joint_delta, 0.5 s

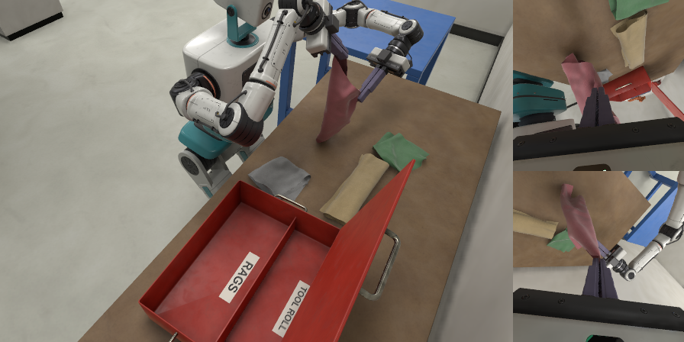R joints 110 21 -51 101 101 -88 -110, 380 60 371, 28 65 -71, -45 74 50, 2. L joints 95 60 -81 92 142 -82 -80, 436 155 185, -17 -79 -59, 92 -34 18, 2. Torso joints 287. Base. Camera 704 -803 904, -38 53 -76, 81 59 1

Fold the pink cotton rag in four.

R517510486524469457360498 L601549491566412537568498 B500500500
